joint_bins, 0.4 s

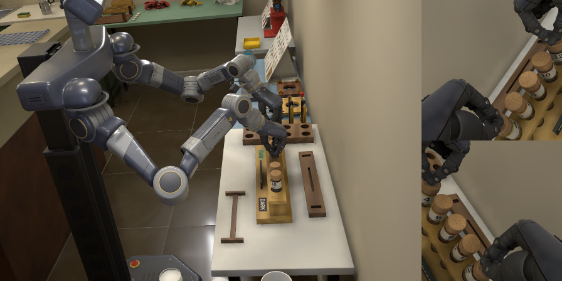R joints 26 62 -61 85 44 -77 19, 587 -77 166, 1 1 -100, 91 41 2, 0, tips 15 43 123, 24 49 125, 7 49 124, -10 43 56, -22 42 51. L joints 27 57 -54 86 43 -80 10, 589 105 166, 1 -1 -100, -90 43 -1, 0, tips 14 -43 123, 23 -48 125, 6 -49 124, -10 -43 56, -22 -42 51. Torso joints 593. Base. Camera 553 -1297 929, -11 86 -50, 99 7 -11

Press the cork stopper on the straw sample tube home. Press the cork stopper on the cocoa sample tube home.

128 127 128 125 128 130 126 0 128 128 128 128 128 128 128 128 128 128 128 128 128 128 128 127 128 128 125 128 130 127 0 128 128 128 128 128 128 128 128 128 128 128 128 128 128 128 127 128 128 128
